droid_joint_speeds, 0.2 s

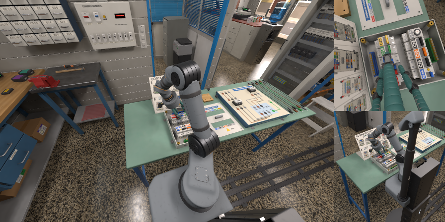R joints 30 -45 28 112 -50 63 84, 525 -123 98, -1 -46 -89, -88 -41 22, 60. Torso joints 763. Base. Camera 16 145 736, 65 -21 -73, -30 -95 0

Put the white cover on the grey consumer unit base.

[-0.08, 0.02, -0.13, -0.05, 0.02, 0.21, -0.14, 0.53, 0.000, 0.000, 0.000, 0.00]
